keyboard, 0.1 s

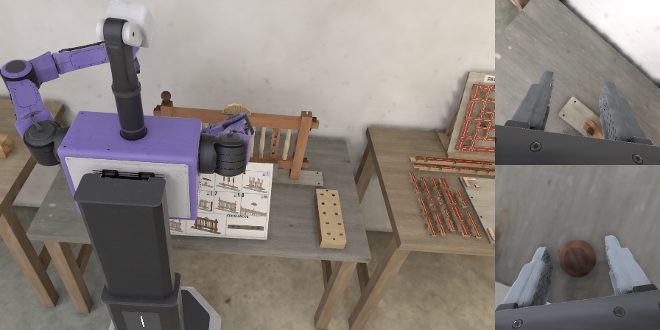R -320 1245 1121, -41 88 -22, -47 0 88, 60. L -413 875 1339, -22 88 42, 88 0 48, 52. Base. Camera 1276, 5 69 72, 100 -7 0

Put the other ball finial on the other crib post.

-
